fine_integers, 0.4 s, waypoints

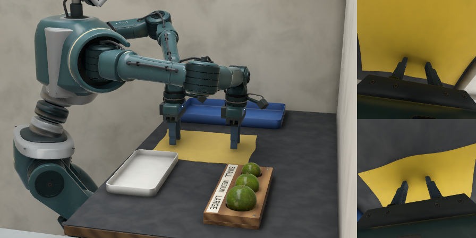R 452 -257 20, 0 1 -100, -56 -83 -1, 46. L 293 -151 18, 1 0 -100, -57 -82 -1, 46. Base. Camera -334 -1822 606, 34 90 -28, 93 -36 0
45248,-25686,1998,-29948,9215,40,4631,29327,-15103,1763,-29963,9361,-152,4644,0,0,0

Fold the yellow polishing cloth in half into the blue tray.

45246,-25687,1099,-30035,9148,-10,4631,29385,-15114,1135,-30025,9248,-98,4644,-44,-33,-2
